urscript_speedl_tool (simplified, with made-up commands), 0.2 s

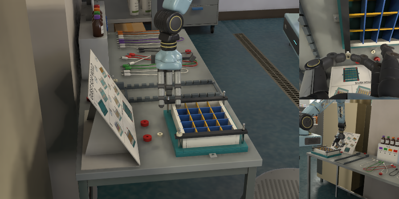R 60 747 1564, 0 100 -6, 1 -6 -100, 11, tips 0 -21 159, 30 99 175, 0 14 161, -30 94 176. Base. Camera 1736, -1 44 90, 100 2 0

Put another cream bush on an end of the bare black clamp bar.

speedl(in_tool([0.002, -0.003, 0.003, 0.00, 0.00, 0.00]), a=5)
rq_move(255)
set_thumb([0.000, 0.000, 0.000])
set_index([0.000, 0.000, 0.000])
set_middle([0.000, 0.000, 0.000])
set_ring([0.000, 0.000, 0.000])
set_base([0.000, 0.000, 0.00])
